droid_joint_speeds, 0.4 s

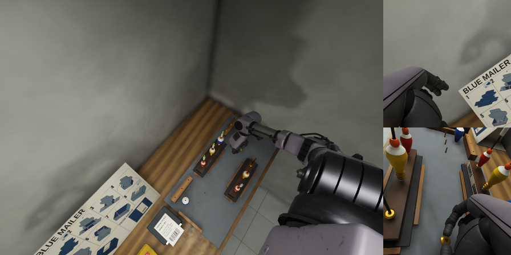R joints -17 42 76 67 -67 -75, 200 -526 67, -33 -20 -92, 46 82 -34, 4, tips 16 32 108, 22 57 109, 5 44 69, -11 41 61, -27 39 55. L joints 3 26 131 21 -94 17, 450 340 395, 0 0 -100, -100 0 0, 96, tips 15 12 123, 26 -105 124, 5 -106 125, -16 -106 122, -40 -102 103. Torso joints 751. Base. Head -54 60. Camera 199 -54 987, 29 -40 -87, -81 -58 0

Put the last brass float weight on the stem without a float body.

[-0.11, 0.04, 0.21, -0.25, 0.11, 0.82, 0.99, 0.000, 0.000, 0.000, 0.000, 0.000, 0.000, 0.000, 0.000, 0.000, 0.000, 0.000, 0.000, 0.000, 0.000, 0.000, 0.00, 0.00, 0.00, 0.00, 0.00, 0.00, 0.00, 0.000, 0.000, 0.000, 0.000, 0.000, 0.000, 0.000, 0.000, 0.000, 0.000, 0.000, 0.000, 0.000, 0.000, 0.000, 0.000, 0.000, 0.000, 0.000, 0.00, 0.00]
